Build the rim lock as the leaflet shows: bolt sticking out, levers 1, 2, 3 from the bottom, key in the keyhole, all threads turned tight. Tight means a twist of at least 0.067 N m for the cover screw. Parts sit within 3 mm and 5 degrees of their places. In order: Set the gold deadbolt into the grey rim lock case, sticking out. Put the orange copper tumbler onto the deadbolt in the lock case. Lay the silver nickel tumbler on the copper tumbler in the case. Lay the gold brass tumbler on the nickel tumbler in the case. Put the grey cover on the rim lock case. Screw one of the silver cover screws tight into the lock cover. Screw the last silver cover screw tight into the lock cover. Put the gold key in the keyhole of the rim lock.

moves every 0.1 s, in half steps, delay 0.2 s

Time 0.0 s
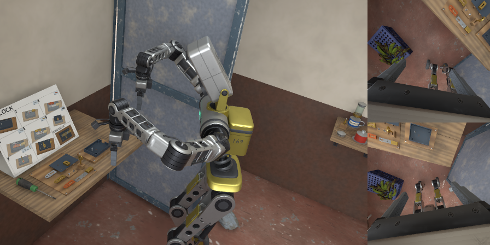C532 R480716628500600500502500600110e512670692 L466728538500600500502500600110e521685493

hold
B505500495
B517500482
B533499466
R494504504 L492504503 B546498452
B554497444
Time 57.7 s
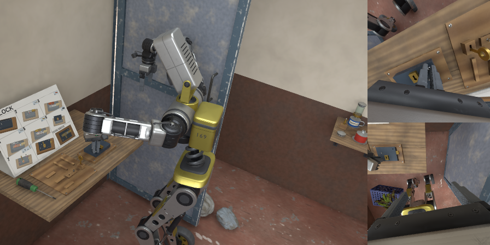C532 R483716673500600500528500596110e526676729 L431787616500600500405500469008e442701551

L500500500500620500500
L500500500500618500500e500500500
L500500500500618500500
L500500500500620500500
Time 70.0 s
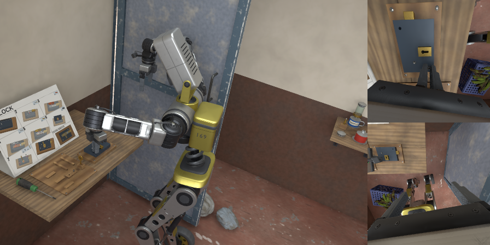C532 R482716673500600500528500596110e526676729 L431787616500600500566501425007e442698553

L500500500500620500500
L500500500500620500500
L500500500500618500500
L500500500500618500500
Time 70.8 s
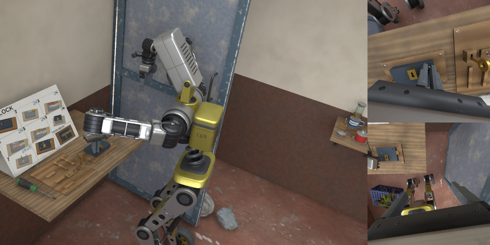C532 R483716673500600500528500596110e526676729 L431787616500600500414500450007e442701552

L500500500500620500500
L500500500500620500500
L500500500500620500500e500500500
L500500500500618500500
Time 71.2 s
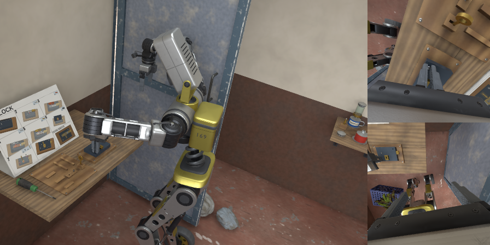C532 R483716673500600500528500596110e526676729 L431787616500600500406500534007e442703551

L500500500500618500500
L500500500500620500500
L500500500500620500500
L500500500500618500500e500500500
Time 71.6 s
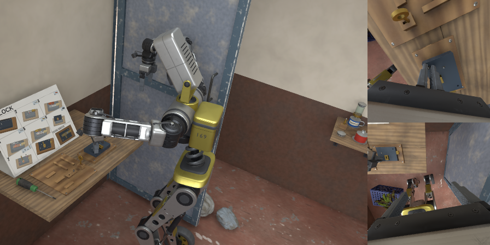C532 R483716673500600500528500596110e526676729 L431787616500600500467500594007e442703551

L500500500500618500500
L500500500500620500500
L500500500500612500500
L500500500500570500500
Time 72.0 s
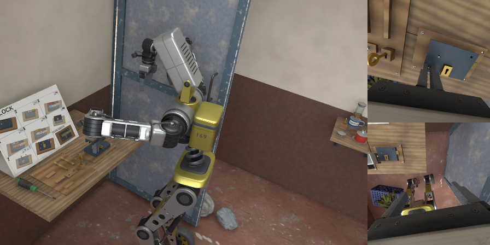C532 R483716673500600500528500596110e526676729 L431787616500600500551500586007e442704550

L500500500500526500500
hold
hold
L500500500500500500510
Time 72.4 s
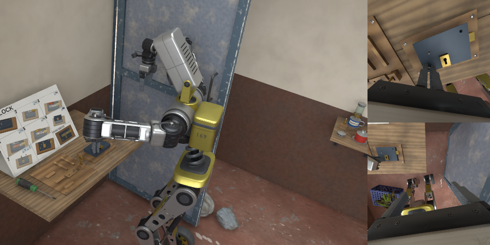C532 R483716673500600500528500596110e526676729 L431787616500600500588500547007e442705550

L500500500500500500509
hold
hold
L500500500500492500500
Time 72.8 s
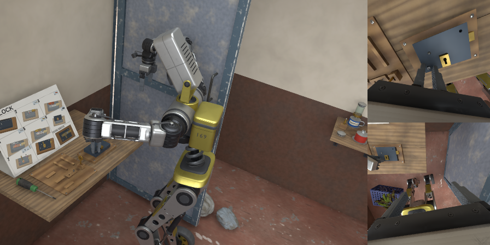C532 R483716673500600500528500596110e526676729 L431787616500600500588500547016e442705550

L500500500500450500500e500490504
L500500500500406500500
L499500502500386500500
L500500500500382500500
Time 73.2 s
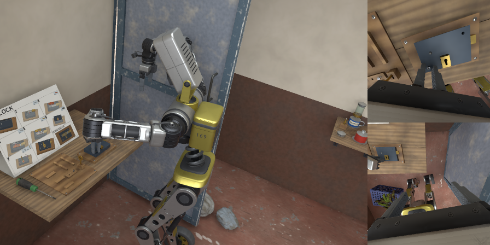C532 R483716673500600500528500596110e526676729 L431787616500600500580500560016e442704550

L500500500500380500500
L500500500500380500500e500492504
L500500500500382500500
L500500500500382500500
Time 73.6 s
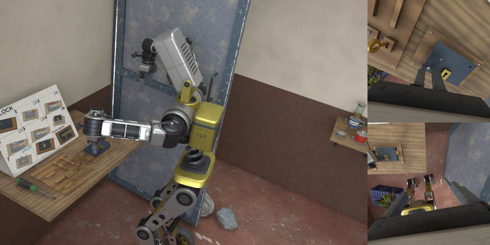C532 R483716673500600500528500596110e526676729 L431787616500600500507500600016e442704550

L500500500500380500500
L500500500500380500500
L500500500500382500500e500492504
L500500500500382500500
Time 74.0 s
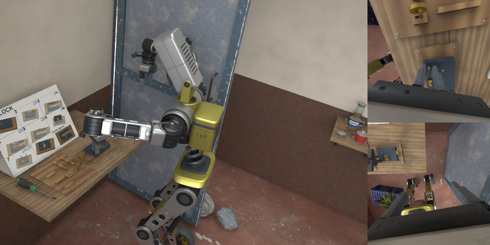C532 R483716673500600500528500596110e526676729 L431787616500600500427500569016e442703551

L500500500500380500500
L500500500500380500500
L500500500500382500500
L500500500499382502500e501488503
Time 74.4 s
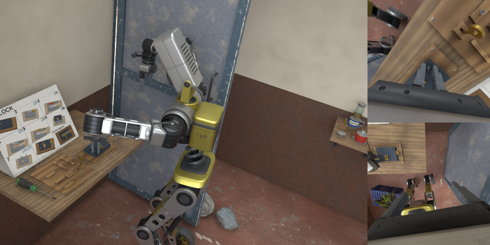C532 R483716673500600500528500596110e526676729 L431787616501600500401501488016e442702551

L500500500499380502500
L500500500500380500500
L500500500500382500500
L500500500500382500500e501490503
